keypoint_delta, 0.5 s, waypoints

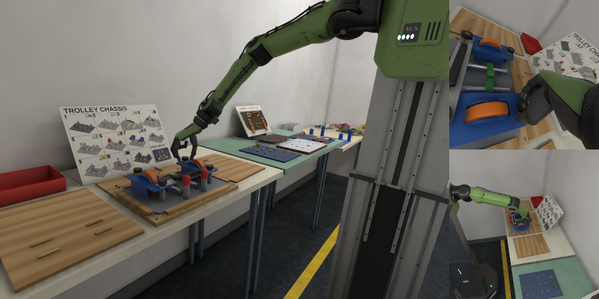R -140 292 937, 1 100 1, -96 1 -27, 34, tips 14 22 125, 24 71 125, 6 71 125, -10 41 64. Base. Camera 383, 2 26 97, 100 -6 0

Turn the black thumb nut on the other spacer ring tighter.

R512500501467502516492496486t500500500i500500500m500500500r500500501 B500500500
